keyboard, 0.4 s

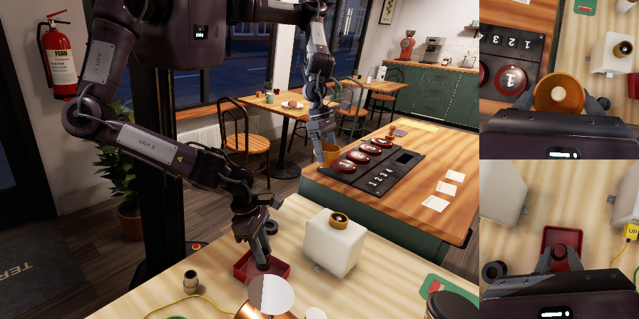R 85 518 529, 38 91 -18, -42 0 -91, 30. L 306 376 838, 29 92 -26, -66 0 -75, 84. Base. Camera 595, 2 44 90, 100 -5 0

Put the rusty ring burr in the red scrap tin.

R> f27 x30 L> x6
